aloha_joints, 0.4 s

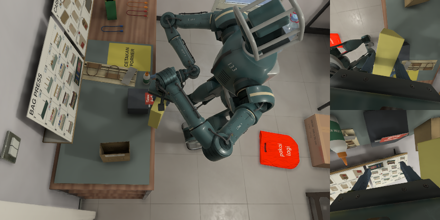R joints 72 21 -110 129 -17 -100 -78, 429 -8 160, 96 18 -20, -19 98 1, 82. L joints 113 40 -92 101 112 -97 -55, 432 153 303, -2 -5 -100, 89 -46 0, 50. Torso joints 385. Base. Camera 584 599 1259, -16 -38 -91, -99 12 12
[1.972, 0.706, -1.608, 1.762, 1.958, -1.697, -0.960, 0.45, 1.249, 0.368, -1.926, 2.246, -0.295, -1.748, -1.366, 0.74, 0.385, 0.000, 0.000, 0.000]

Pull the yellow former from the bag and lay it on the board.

[1.974, 0.705, -1.608, 1.761, 1.959, -1.698, -0.960, 0.40, 1.249, 0.368, -1.926, 2.246, -0.296, -1.748, -1.365, 0.74, 0.385, -0.014, -0.072, 0.034]
